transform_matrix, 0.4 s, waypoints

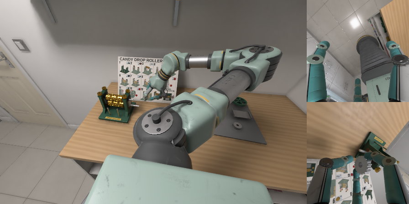R 154 -587 158, 49 2 -87, 87 -2 49, 37, tips 0 -22 144, 27 11 146, -27 10 145. L 452 11 433, 0 0 -100, 0 -100 0, 142, tips 0 82 147, 71 -41 147, -71 -41 147. Base. Head -80 42. Camera 37 -85 583, 13 -73 -67, -98 -18 0
right matrix: 0.004 0.872 0.489 0.154 1.000 -0.018 0.023 -0.587 0.028 0.489 -0.872 0.158; gripper: 0.037; thumb: 0.000 -0.022 0.144; index: 0.027 0.011 0.146; middle: -0.027 0.010 0.145
left matrix: 1.000 0.000 -0.002 0.452 0.000 -1.000 0.001 0.011 -0.002 -0.001 -1.000 0.433; gripper: 0.142; thumb: 0.000 0.082 0.147; index: 0.071 -0.041 0.147; middle: -0.071 -0.041 0.147
base: 0.000 0.000 0.000
head: -1.394 0.734

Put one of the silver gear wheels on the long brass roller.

right matrix: 0.003 0.822 0.570 0.164 1.000 -0.002 -0.003 -0.591 -0.002 0.570 -0.822 0.063; gripper: 0.023; thumb: 0.000 -0.021 0.143; index: 0.015 0.009 0.141; middle: -0.015 0.008 0.142
left matrix: 1.000 0.000 -0.003 0.452 0.000 -1.000 0.002 0.011 -0.003 -0.002 -1.000 0.432
head: -1.392 0.734
